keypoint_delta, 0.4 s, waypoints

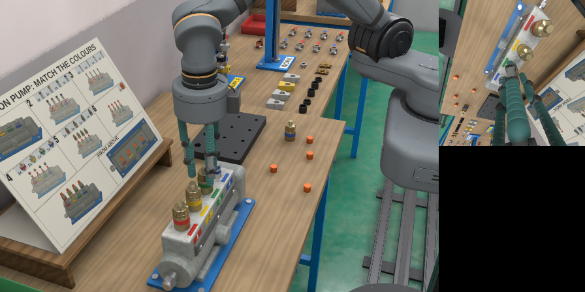R -47 573 764, 0 100 0, -61 0 -79, 37. Base. Camera 1512, -2 56 83, 100 3 0

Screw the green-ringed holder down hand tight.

R500500500487500485512500517 B500500500
